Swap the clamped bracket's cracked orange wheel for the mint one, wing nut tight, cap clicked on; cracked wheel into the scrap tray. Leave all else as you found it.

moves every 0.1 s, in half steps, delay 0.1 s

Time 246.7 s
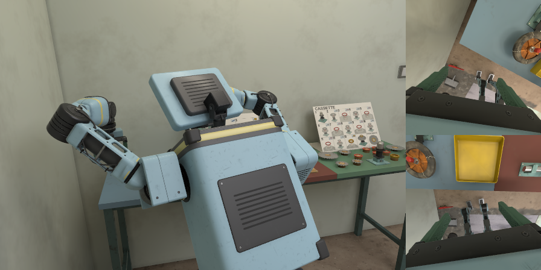C517 R493613564500600500591500541110e567572578 L396619540500600499591500542110e393557464

hold
B500499500
B500495498
B501490496
B501484495
B502479493
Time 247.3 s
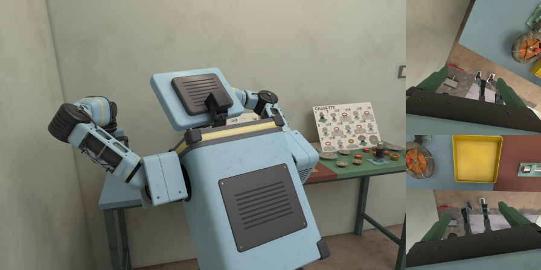C517 R495613565501600500592500540110e569572579 L398620542500600499591500541110e394557466

B502475492
B502472491
B502468490
B502466488
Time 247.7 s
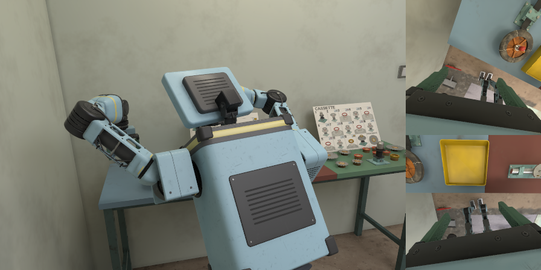C517 R509613572500600500593500538110e585572584 L411620551500600499592500539110e407557476

B502464487
B502463487
B502463488
B502464488
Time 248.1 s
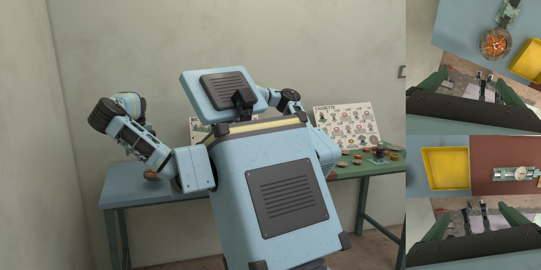C517 R525613578500600500594500535110e599572588 L426619561500600499593500536110e418557485

B503465488
B503466489
B502469490
B501472491
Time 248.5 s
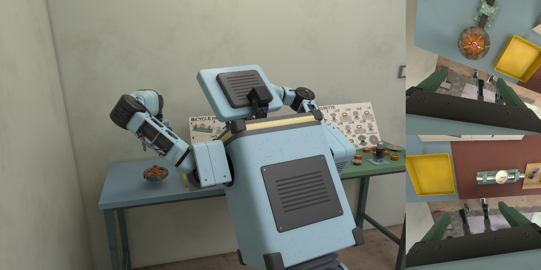C517 R542613585500600500595500531110e617572592 L443619571500600499595500532110e432557496

B501476492
B501481493
B501485494
B501490497
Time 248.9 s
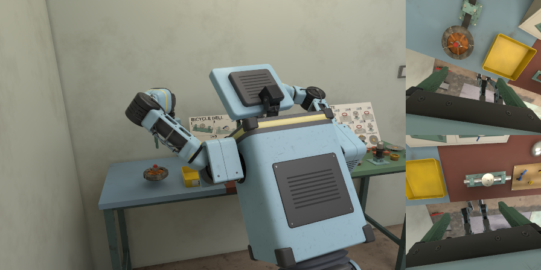C517 R555613590500600500596500529110e630572594 L456619578500600499595501530110e443557503

hold
hold
hold
hold
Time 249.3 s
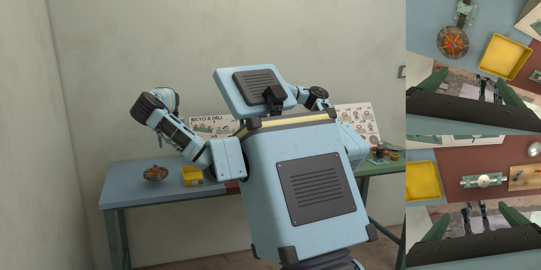C517 R558613591500600500596500528110e633572595 L458619580500600499596500530110e445557504

hold
L473516503500498500460
L444534507500498500460
L420550509500496500460
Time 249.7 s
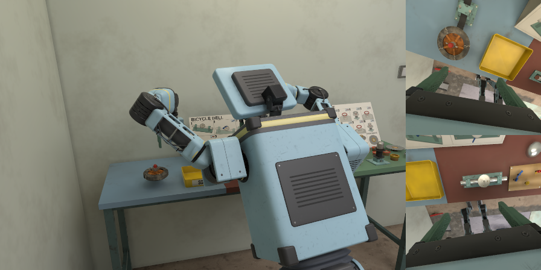C517 R558613591500600500596500528110e633572595 L454622580500600499595500530099e443560504

L413554512502496501460
L419556511502496501460
L433556509500496500471
L458552504
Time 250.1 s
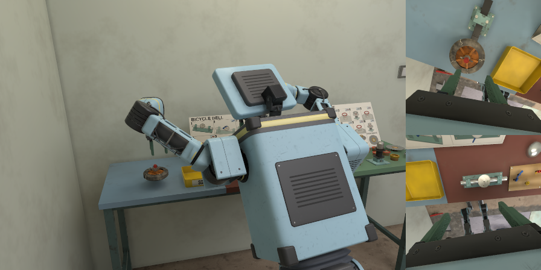C517 R558613591500600500596500529110e633572595 L439632582500600500594500533048e439566506

L483542503
L497524500502500501500
hold
L500500500
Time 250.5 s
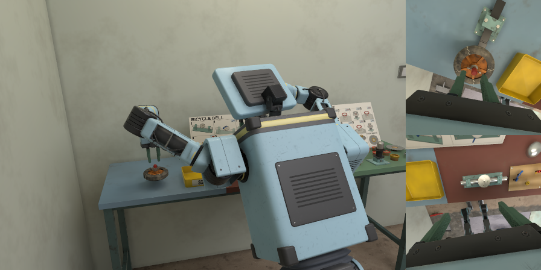C517 R558613591500600500596500529110e633572595 L433641583500600499594500534034e437570507

hold
hold
L502516501
L504530501501500498500
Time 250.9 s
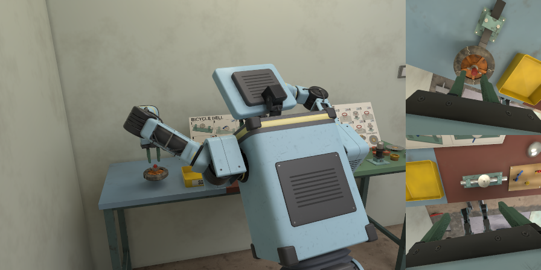C517 R558613591500600500596500529110e633572595 L433641583500600500594500534034e437570507

L503532500
L502524501
L502516501
hold
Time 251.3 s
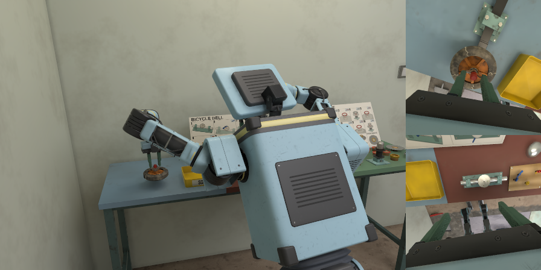C517 R558613591500600500596500529110e633572595 L434647583501600500594499534034e436572508

hold
L500500500500500500466
hold
hold
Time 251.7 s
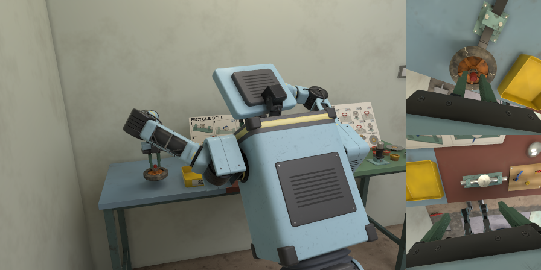C517 R558613591500600500596500529110e633572595 L434648583500600500594499534019e436572508

hold
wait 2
L500492500
L500484500
L500472500
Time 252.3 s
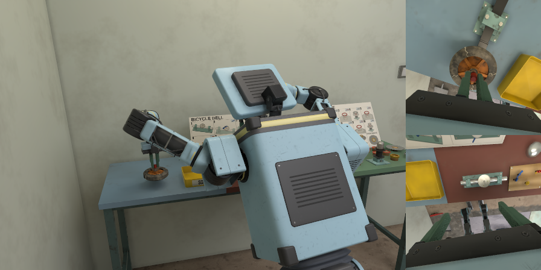C517 R558613591500600500596500529110e633572595 L434647583501600500594499534015e436572508

L497472498
L479474488
L460478477
L437488460
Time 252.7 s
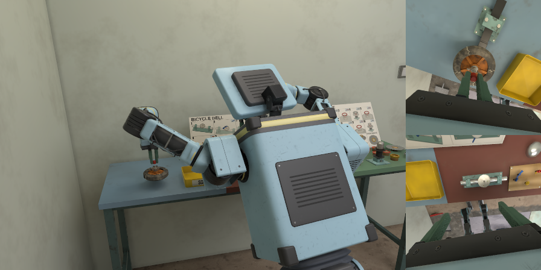C517 R558613591500600500596500529110e633572595 L431641581500600500594499534015e436571505

L420500450
L414518449
L420536453
L446562466
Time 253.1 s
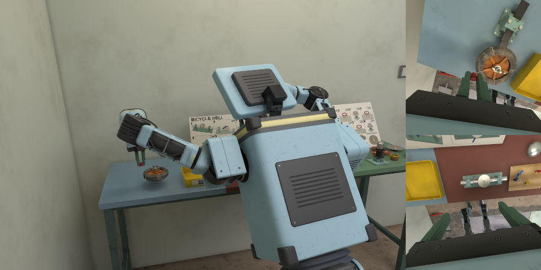C517 R558613591500600500596500529110e633572595 L417641572501600501594499534015e432575498

L470584481
L486594492
L496590499
L500576500
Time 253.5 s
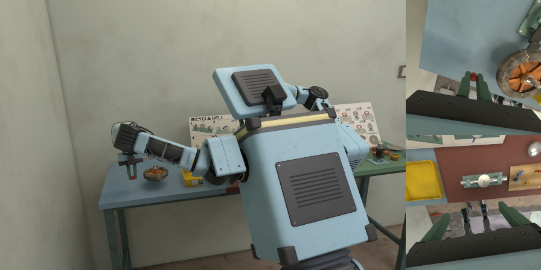C517 R558613591500600500596500528110e633572595 L409660567501600500594499533015e429584497

L500556500
L502540501
L502526501
hold
